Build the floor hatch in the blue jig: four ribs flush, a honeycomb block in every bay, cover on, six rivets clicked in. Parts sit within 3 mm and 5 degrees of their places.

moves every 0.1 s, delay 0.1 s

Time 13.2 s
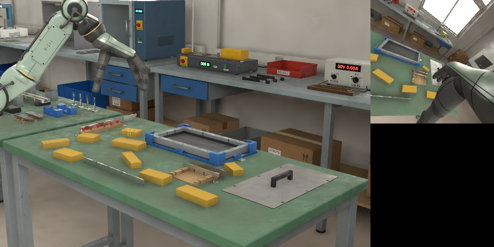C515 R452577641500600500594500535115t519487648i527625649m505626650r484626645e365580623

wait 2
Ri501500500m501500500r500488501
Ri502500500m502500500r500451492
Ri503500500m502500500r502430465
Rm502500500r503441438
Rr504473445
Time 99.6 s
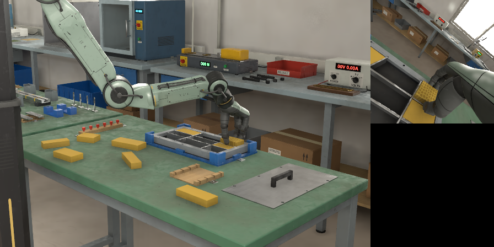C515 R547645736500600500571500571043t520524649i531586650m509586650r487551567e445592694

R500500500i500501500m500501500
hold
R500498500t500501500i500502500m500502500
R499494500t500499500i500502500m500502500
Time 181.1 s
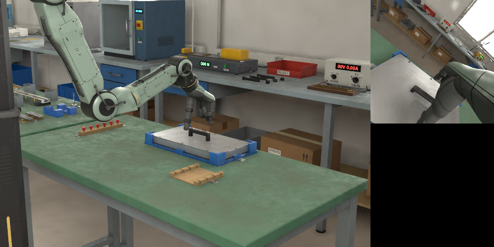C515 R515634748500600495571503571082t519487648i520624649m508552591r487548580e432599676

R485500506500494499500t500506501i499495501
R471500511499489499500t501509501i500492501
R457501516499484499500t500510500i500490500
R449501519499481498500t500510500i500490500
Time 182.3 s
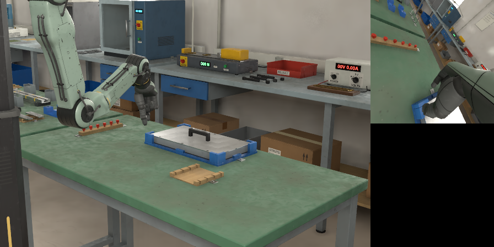C515 R460634769514599497506502600030t519521649i519589650m508552590r487548580e413604671

R447501519501480498500t500503500i500495500
R447500519501480499500t500503500
R447500519501480499500t500501500
R447501519501480499500t501508499i501492499m500500498r500500498
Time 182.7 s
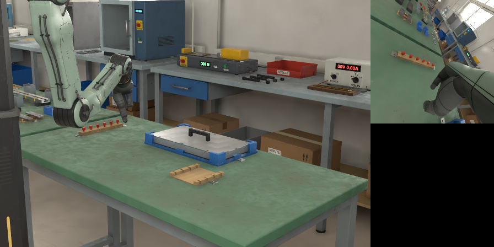C515 R437634778518598503476502597021t519527649i520583650m508552590r487548580e409604672

R447501520502480499500t500502500i500499500m499500500r500500501
R447500520502480499500i500501500r500500501
R448500519502480499500m500500501r500500501
R449503519502480499500
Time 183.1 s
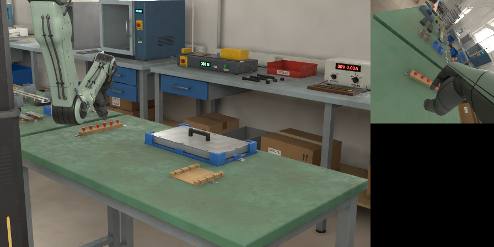C515 R414635787519598510448501586018t520530649i520581650m507552590r487548580e407603677

R452506519502482499500
R464511514502486500500
R482515507501493501500
R495515502
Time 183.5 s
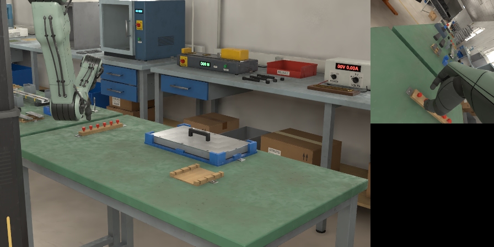C515 R396638794518597517429501571019t520530649i520582650m508552590r487548580e404601683

R499510500500499501500
R500506500
hold
hold
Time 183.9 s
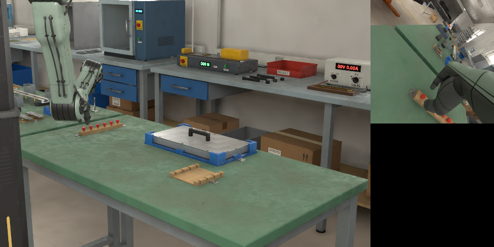C515 R395642795517597517429500570019t520530649i520582650m508552590r487548580e404601683

hold
hold
hold
R501505498t500505500i500497500
R502511497501501500500t500506500i500495500
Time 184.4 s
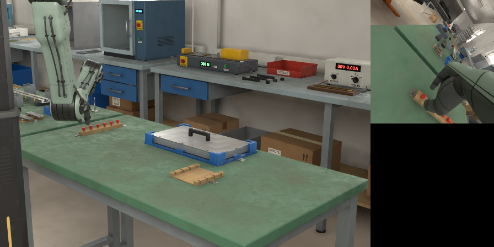C515 R395642795516597517429500570019t520530649i520582650m508552590r487548580e404602683

R501514498t500506500
R500513499t500505500i501495500
R500510500t500504500i501495500
R500508500t500505500i501495500
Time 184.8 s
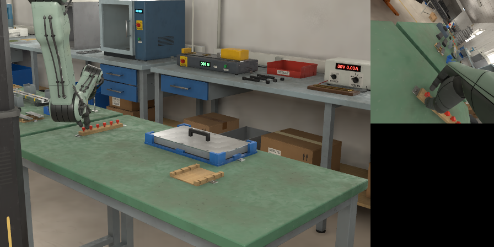C515 R395648794517597517429500571009t520536649i521577650m508552590r487548580e403602681

R500504500t500505500i500495500
Rt500505500i500495500
Rt499505500i500495500
Rt500504499i501496499
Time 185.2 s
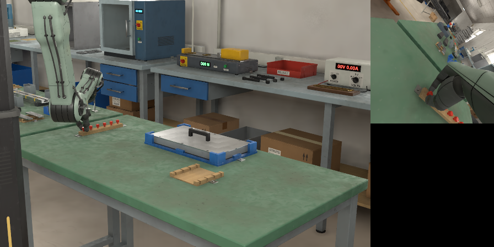C515 R395650794517597517429500571002t520541649i521572651m508552590r487548580e403602681

Rt501509497i502492497m500500497r500500497
Rt502513495i502487495m500499496r500500496
Rt502514495i502487495
Rt502514495i502486495m500500496r500500496
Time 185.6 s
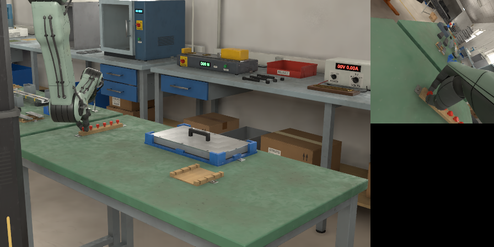C515 R395650794517597517429500571000t519543649i522571650m508552587r487548577e403602681

R500498500m500500496
R500494500m500500496r500500497
R500485500m500500496r500501497
R502474499
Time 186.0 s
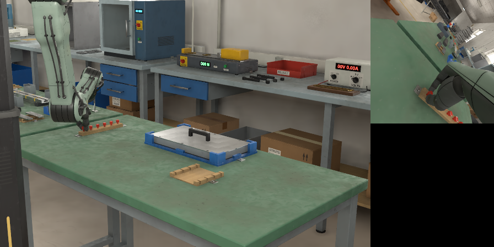C515 R395649794517597517429500571000t520543648i522570650m508552583r487548573e403602681

R513464494m500500496r500501497
R526460488
R541473481m500501497r500501497
R553489475
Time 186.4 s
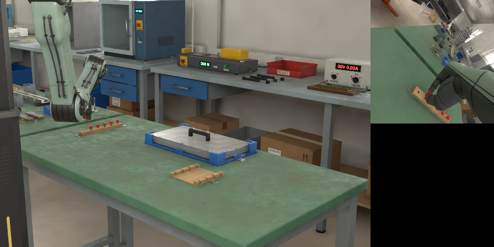C515 R401634791517597518429499571000t520543648i522570650m508552578r487550570e405602681

R558498472
R559500472m500501499r500502499
R559501472
R558501472
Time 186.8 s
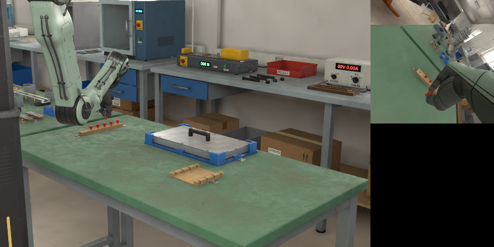C515 R425631780516597518429499571000t520543648i522570650m508553576r487551568e411603676

R558501472
R559501472
R559501473
R558501473
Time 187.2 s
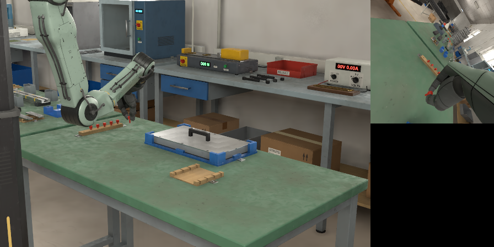C515 R450632767516597518429499571000t520543648i522570650m508554576r487552567e417603674

R555504474
R549508477
R532514484
R514517493
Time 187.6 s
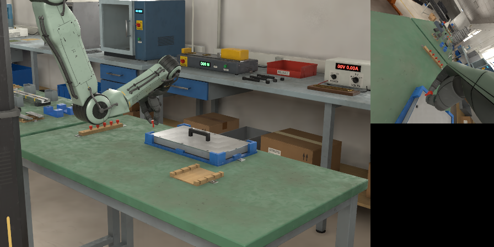C515 R473633756516597518429499571000t520543648i522570650m508554576r487552567e427601674

R503514498
R500509500
R500505500
R500503500
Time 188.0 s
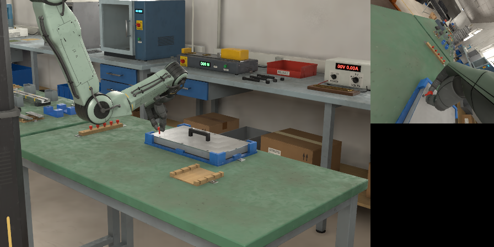C515 R477639754516597517429499571000t520543648i522570650m508554576r487552567e428601673

hold
hold
hold
hold
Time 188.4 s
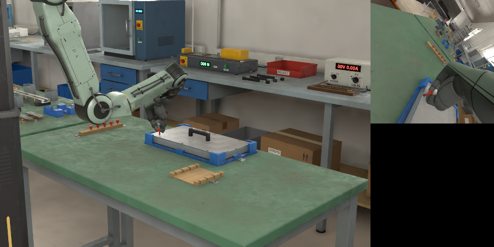C515 R477640754517597517429500571000t520543648i522570650m508554576r487552567e427601673

hold
R501500500501500501500
R502501500502500503500
R502503500503500503500
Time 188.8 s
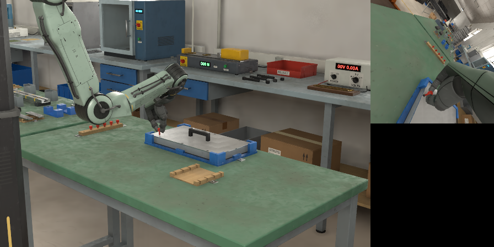C515 R477640754516597518429498571000t520543648i522570650m508554576r487552567e427601673

R501503500502500502500
R500504499
R500504500
R500504500
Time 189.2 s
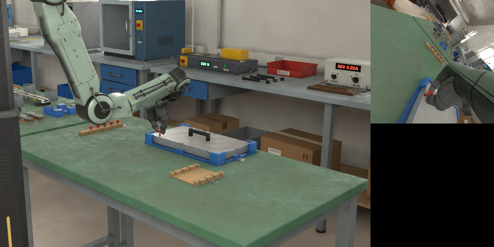C515 R477641754513597520429495571000t520543648i522570650m508554576r487552567e428601673

R500504500
R500504500
R500504500
R500504500
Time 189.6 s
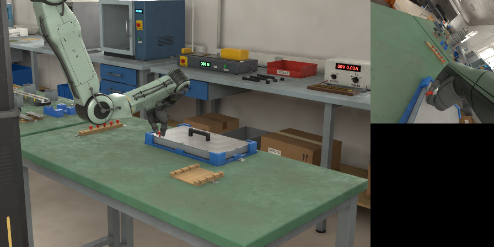C515 R477643754513597520429495571000t520543648i522570650m508554576r487552567e428601673

hold
hold
R500501500t501507498i501493498
R500501500500500501500t501500500i500499500
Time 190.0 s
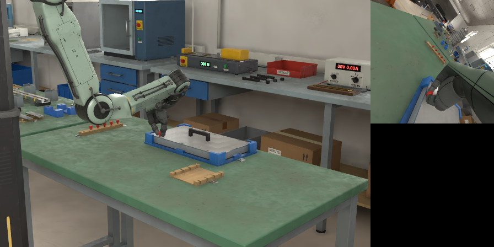C515 R477644754513597520429495571000t520543648i522570650m508554576r487552567e428601673

Rt500499500i500501500
hold
Rt500499500i500500499
Rt500498500i500500499
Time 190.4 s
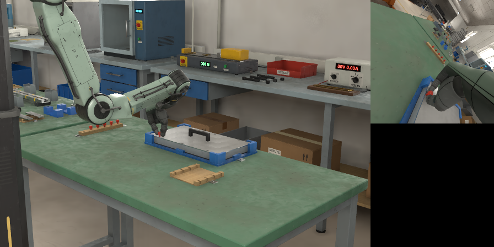C515 R477644754512597520429494571002t519543648i521573650m508554576r487552567e428601673

Rt500493500i499504499m500500501r500500501
Rt500492501i499505500m500501504r500498505
Rt501491501m500500506r500499506
Rt501492501i500501501m500498509r500499506
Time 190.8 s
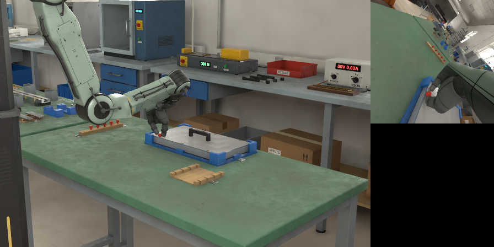C515 R477644754512597520429494571008t519539648i521577650m508554578r487551570e428601673

R500496499t501493501r500499506
R500488499t501494501i500499500m499501504r500498505
R502484500496500500500t501500501m500500503r500498505
R505489498489500501500t500503500m500500503
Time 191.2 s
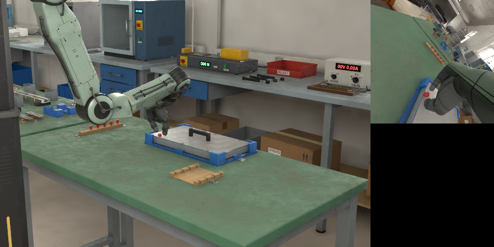C515 R477641754512597520429495571015t520531649i521577650m508553586r487549578e428601673

R507494497483500502500t500504500m500500502
R509498497480501503500m500500502
R507501498484501502500
R503503499
